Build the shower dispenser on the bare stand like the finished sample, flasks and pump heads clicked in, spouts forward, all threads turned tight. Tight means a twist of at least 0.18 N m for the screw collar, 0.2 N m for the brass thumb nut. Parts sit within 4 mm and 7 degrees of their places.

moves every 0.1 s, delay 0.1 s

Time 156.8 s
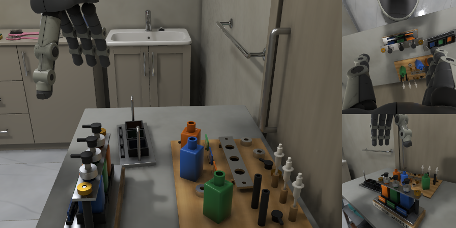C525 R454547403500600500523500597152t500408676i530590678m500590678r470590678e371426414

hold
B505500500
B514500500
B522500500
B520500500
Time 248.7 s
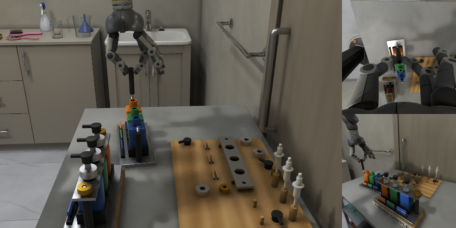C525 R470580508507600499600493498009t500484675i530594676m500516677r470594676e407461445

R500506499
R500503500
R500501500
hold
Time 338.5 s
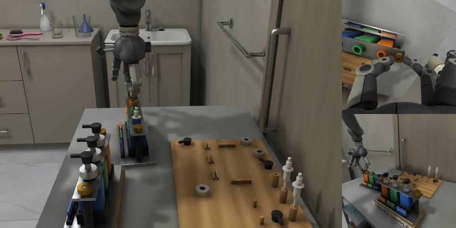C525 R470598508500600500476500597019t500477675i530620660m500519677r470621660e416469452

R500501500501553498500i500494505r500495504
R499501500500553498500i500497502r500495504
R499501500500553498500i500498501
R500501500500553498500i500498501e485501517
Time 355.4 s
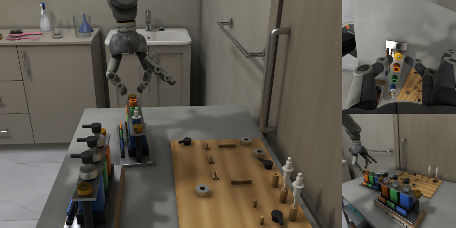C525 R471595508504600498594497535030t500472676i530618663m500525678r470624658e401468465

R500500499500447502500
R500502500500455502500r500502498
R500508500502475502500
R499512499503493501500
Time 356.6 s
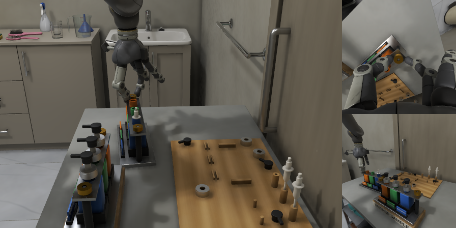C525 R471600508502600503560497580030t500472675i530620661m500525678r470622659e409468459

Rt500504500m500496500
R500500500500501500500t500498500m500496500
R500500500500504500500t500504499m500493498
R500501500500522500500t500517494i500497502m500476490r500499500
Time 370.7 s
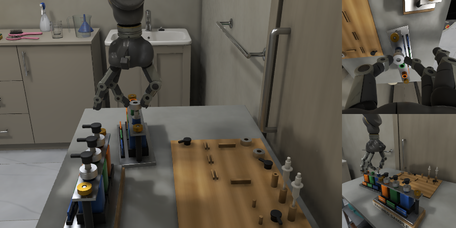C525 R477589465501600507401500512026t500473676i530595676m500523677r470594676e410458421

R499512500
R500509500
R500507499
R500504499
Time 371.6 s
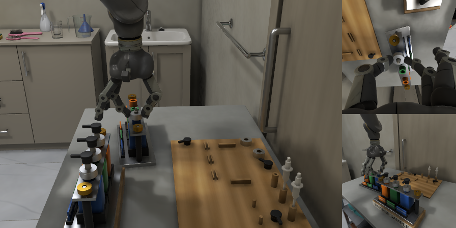C525 R477596465502600507401501512026t500473676i530595676m500523677r470594676e414460422

R500503500500504500500
R500502500500521500500
R500501501500540500500e491496518
R500501501500548500500
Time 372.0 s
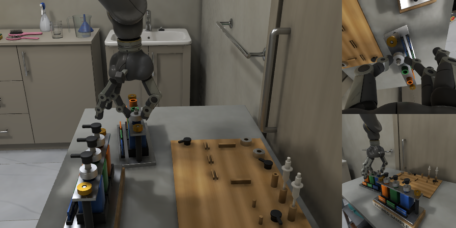C525 R477597465503600507406501534026t500473676i530595676m500523677r470594676e414460423

R500501502500549500500
R500501501500549500500
R500501501500550500500
R501501501500550500500
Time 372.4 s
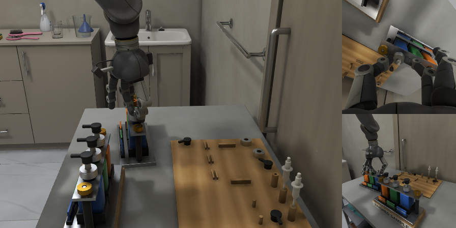C525 R477597465507600503455501589026t500473676i530595676m500523677r470594676e410459431

R501501501500550501500
R501501501500551501500
R501501501500552500500
R501501501500553500500e496505522
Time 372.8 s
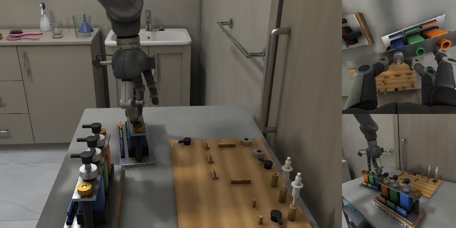C525 R477597466506600497531501595026t500473676i530595676m500523677r470594676e408459439

R501501500500555500500
R501502500500556500500
R501501500500556500500
R501501500500557500500
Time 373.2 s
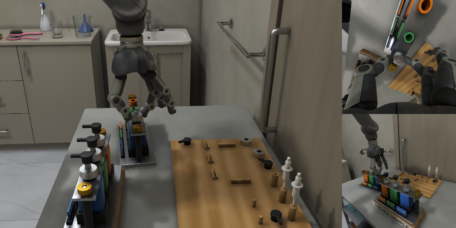C525 R477597465502600494592501540026t500473676i530595676m500523677r470594676e406461448

R501502499500557500500
R500502499500556500500
R500501499500556500500e498508518
R500501499500557500500
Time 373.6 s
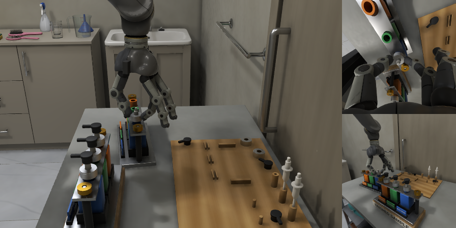C525 R478597465496600494589501455026t500473676i530595676m500523677r470594676e406464455

R500502499500557500500
R499502499500555500500
R499501500500537500500
R500501500500514500500
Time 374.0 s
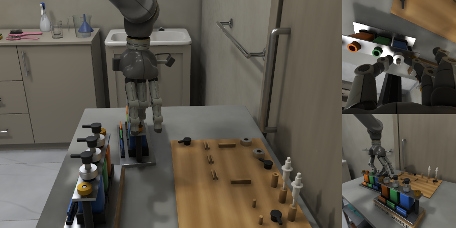C525 R477597465493600499528501404026t500473676i530595676m500523677r470594676e404467462

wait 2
Rt500509497m500486496
Rt500502500m500497500
Rt500499500m500501500
Rt500497500m500502500
Rt500496499m500503499
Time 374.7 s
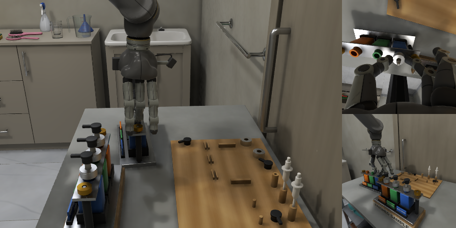C525 R477597465493600499522501402030t500472676i530595676m500525678r470594676e404468462

Rt500497500
Rt500498500
Ri500510495m500502500r500510495
R499499499i500519489r500517491
R499498500i500520488r500517491
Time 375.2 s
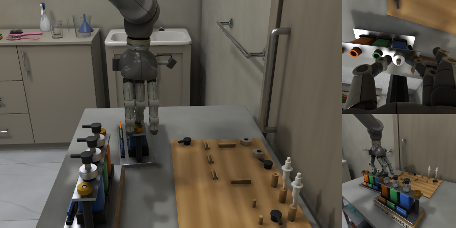C525 R477598465493600499522501403035t500469676i530596675m500528677r470596676e404468462

R500496500499500498500i500519487r500516490
R500491501498500494500i500513491r500514489
R498489501498492493500i500508493r500511491
R498492501499470496500i500504497r500508494
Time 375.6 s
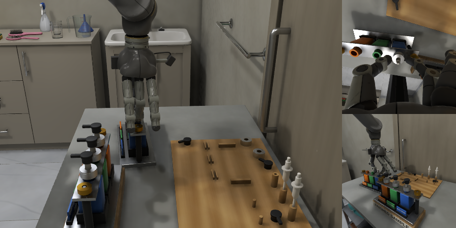C525 R478596465497600498522499403036t500469676i530620661m500528678r470617664e401466462

R500498500499452499500i500502498
R501501499500446500500
R500500500500445500500e505493482
R500499500500445500500i500503497
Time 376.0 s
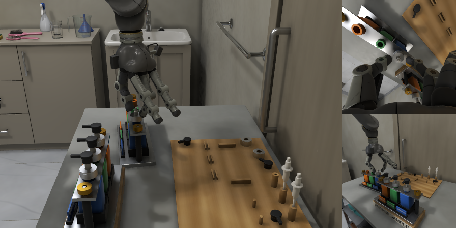C525 R477594465503600497575496434036t500469676i530623659m500528678r470625657e400462455

R500500500500446500500i500503497
R501500499500447500500
R500499500500448500500
R499500500500448501500i500503497
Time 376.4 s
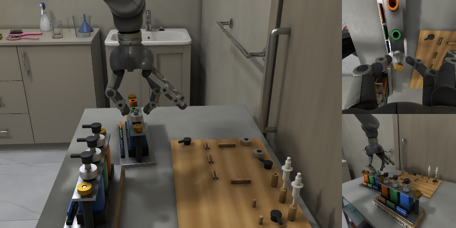C525 R477594465504600500599496512036t500469676i530620661m500528678r470624657e403459447

R500500500500448501500
R501500500500448500500i500503497
R500499500500448500500i500503497e505500489
R499499500500448500500i500503497
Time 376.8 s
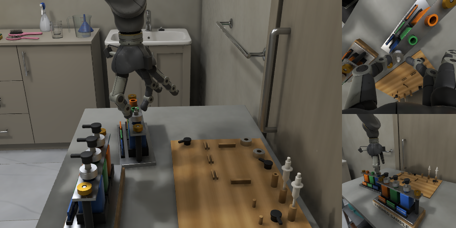C525 R477594466502600502560497580036t500469676i530619662m500528678r470624657e406459439

R500500500500450500500i500503497
R500500499500468500500i500503497
R500500499500489501500
Ri500505496
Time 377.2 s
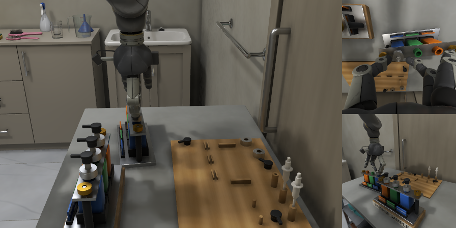C525 R477594465501600503496497600036t500469676i530616664m500528678r470624657e409459435

hold
R500501500t500503500i500509492m500498500
R500505500t500505500m500496500
R500509500500503500500i500504496
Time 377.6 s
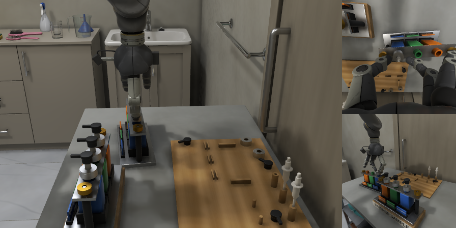C525 R477594465500600503495497600036t500469676i530621661m500528678r470624657e409459435

R500507500500521500500t500504500m500496500
R499503500500541499500t500501500m500498500
R499501500500550499500t500504499i500502498m500494499r500497502
R499500501500552500500i500501499r500496504
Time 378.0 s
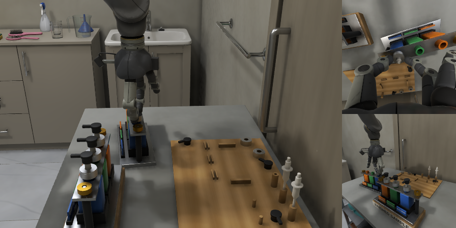C525 R477596465501600503527497596029t500473676i530620661m500525678r470624657e409460438

R500500501500553500500t500507498i500499500m500492498r500494505e491501518
R500500500500554500500t500508498i500499501m500492498r500492506
R499501500500553499500t500509497i500499500m500491497r500494505
R500501500500553499500i500500499m500490497r500494505
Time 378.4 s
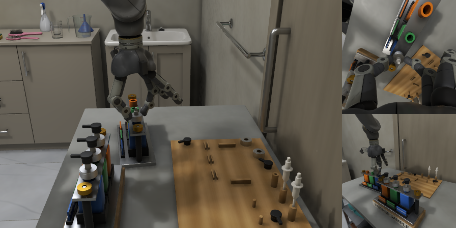C525 R477596465503600501588497547026t500473676i530616664m500523678r470618662e405460445

R500500500501554500500i500499500r500494504
R500501501501554500500t500508498i500493504r500498501e493506522
R500501500500554500500
R500501500499553500500i500494504r500498501
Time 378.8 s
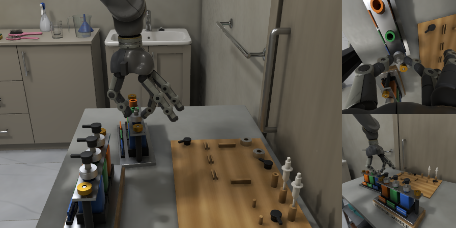C525 R477596465503600499594497466025t500474675i530614665m500523678r470611668e402462453

R501501500500553500500
R501501500500554499500i500498502m500489497r500495503
R500501500500554499500
R500501500500552500500t500504499i500501500m500494498r500501500e494514525
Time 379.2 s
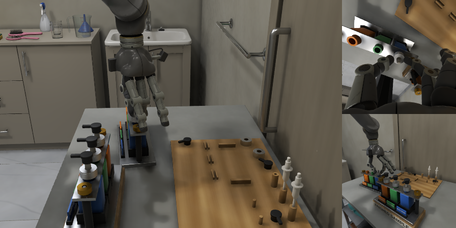C525 R477596465501600497539496408025t500475676i530609669m500523677r470609669e399465462

R500501500500535500500i500503498r500503498
R500501500499513500500i500504497r500504497
R500501499
hold
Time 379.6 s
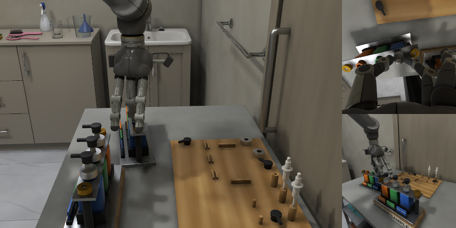C525 R477596465500600496487496401025t500475676i530611668m500523678r470610668e397469470

Ri500502499m500495498r500502499
R500498499500494500500t500501500i500501500m500498500r500501500
R500495499500485500500t500499500i500499501m500501500r500499501
R500495499500471500500
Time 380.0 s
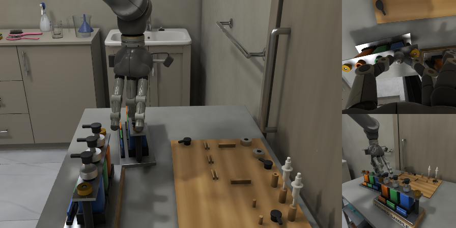C525 R477596465500600496491496400025t500475676i530614666m500523677r470614666e397469469

R500497500500457500500m500501500
R500499500500450501500t500499500i500506496m500501500r500506496
R500500500500448501500t500499500i500509493r500509493
R500500500500449500500i500510492r500510492
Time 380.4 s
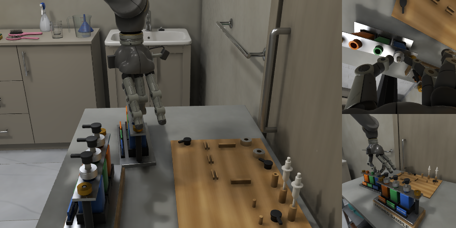C525 R477595465502600496548496413027t500474676i530613666m500524677r470613666e399464461

R500500499500449500500
R500500499500449500500i500503497r500503497
R500499500500449500500i500505496r500505496
R500499500500449501500e506496485
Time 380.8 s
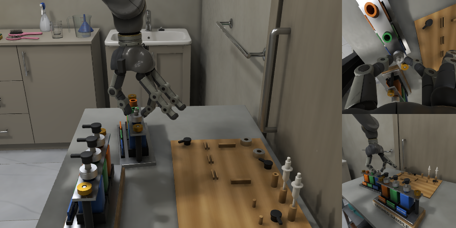C525 R477595465504600498596496473028t500473676i530619662m500524677r470619662e402461451

R500500500500449501500i500503497r500506494
R500501500500449500500i500505496
R500500500500449500500i500505496r500504496
R499499500500449501500i500505496
